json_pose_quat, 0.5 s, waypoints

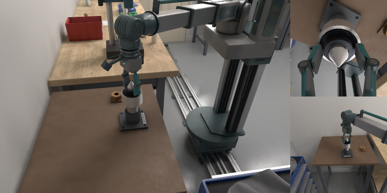R 700 553 172, 0 0 -100, 46 -89 0, 58. Camera 753 1239 628, -12 -80 -59, -99 15 0
{"arm": {"position": [0.700, 0.553, 0.172], "rotation": [0.002, 0.971, 0.238, 0.000], "gripper": 0.058}}

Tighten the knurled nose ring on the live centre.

{"arm": {"rotation": [0.001, 0.971, 0.240, 0.000], "gripper": 0.044}}
